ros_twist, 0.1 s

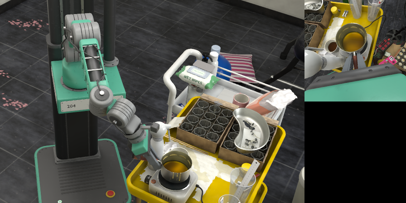R 652 193 125, 13 48 -87, 97 -26 0, 15. Camera 1774 -199 1362, -74 23 -63, 25 97 7

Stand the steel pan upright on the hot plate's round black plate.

twist: {linear: {x: 0.000, y: 0.005, z: -0.014}, angular: {x: 0.00, y: 0.00, z: 0.00}}
gripper: {position: 0.000}
